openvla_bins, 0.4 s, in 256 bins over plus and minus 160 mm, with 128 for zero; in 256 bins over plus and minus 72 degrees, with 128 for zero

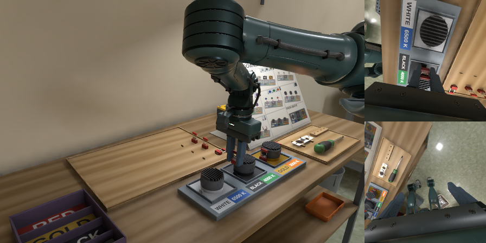R 712 -171 831, -1 93 37, 100 4 -7, 110. L 142 101 772, -1 93 37, -63 -29 72, 21. Base. Camera 447, 1 -93 -37

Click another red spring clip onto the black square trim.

128 128 128 128 128 128 255 129 139 132 128 126 127 1 128 128 128
